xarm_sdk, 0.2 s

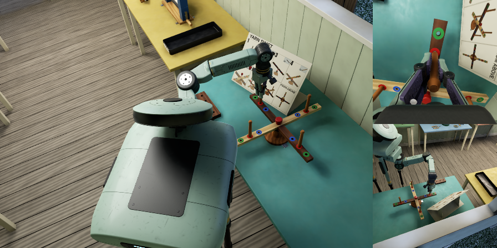R 692 -247 177, 0 0 -100, 73 -69 0, 12. Base. Camera -476 -281 1317, 61 24 -75, 22 -97 -14
arm.set_servo_cartesian([692.1, -247.1, 177.1, -179.9, 0.0, 46.6])
arm.set_gripper_position(83)
base.move(0.0, 0.0, 0.0)

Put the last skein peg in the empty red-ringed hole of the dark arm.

arm.set_servo_cartesian([692.3, -247.0, 171.3, -180.0, 0.0, 46.6])
arm.set_gripper_position(0)
base.move(0.1, 0.1, 0.0)
